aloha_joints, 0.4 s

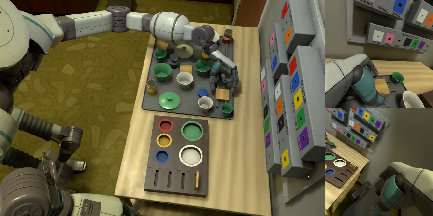R joints 44 104 18 127 -87 74 -138, 576 -395 321, 0 0 -100, 100 0 0, 119, tips 21 -14 152, 30 130 154, 6 130 155. L joints 88 51 -45 84 90 -49 29, 900 260 47, -1 -71 -70, -100 2 0, 45, tips 22 -13 154, 21 -103 155, 8 -54 93. Torso joints 283. Base. Camera 727 -524 1060, -7 54 -84, 99 12 -1
[1.534, 0.883, -0.793, 1.458, 1.578, -0.854, 0.505, 0.38, 0.022, -0.013, 0.154, 0.021, -0.103, 0.155, 0.008, -0.054, 0.093, 0.762, 1.807, 0.323, 2.215, -1.524, 1.288, -2.407, 1.00, 0.021, -0.014, 0.152, 0.030, 0.130, 0.154, 0.006, 0.130, 0.155, 0.283, 0.000, 0.000, 0.000]

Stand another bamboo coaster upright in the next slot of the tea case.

[1.519, 0.876, -0.795, 1.450, 1.566, -0.837, 0.488, 0.35, 0.022, -0.014, 0.154, 0.021, -0.102, 0.155, 0.008, -0.055, 0.093, 0.762, 1.807, 0.323, 2.215, -1.524, 1.287, -2.407, 1.00, 0.021, -0.014, 0.152, 0.030, 0.130, 0.154, 0.006, 0.130, 0.155, 0.283, 0.000, 0.000, 0.000]
